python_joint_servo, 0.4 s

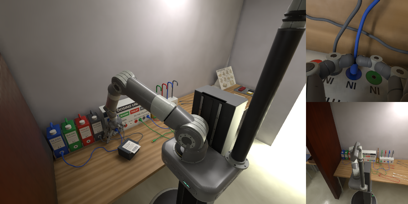R joints 66 61 -15 82 -3 38 -94, 179 -643 46, -12 -13 -98, 99 10 -14, 2, tips 0 -17 159, 30 115 165, 0 8 160, -30 115 165. Torso joints 861. Base. Camera 448 278 841, -50 -72 -48, -82 58 -1
arm.servo_j([1.152, 1.071, -0.255, 1.432, -0.049, 0.661, -1.646])
arm.gripper.move(0.002)
arm.move_thumb(0.000, -0.017, 0.159)
arm.move_index(0.030, 0.115, 0.165)
arm.move_middle(0.000, 0.008, 0.160)
arm.move_ring(-0.030, 0.115, 0.165)
torso.move(0.861)
base.move(0.000, 0.000, 0.000)

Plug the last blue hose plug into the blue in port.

arm.servo_j([1.159, 1.082, -0.254, 1.380, -0.055, 0.676, -1.654])
arm.gripper.move(0.000)
arm.move_thumb(0.000, -0.011, 0.155)
arm.move_index(0.030, 0.117, 0.163)
arm.move_middle(0.000, 0.001, 0.157)
arm.move_ring(-0.030, 0.119, 0.161)
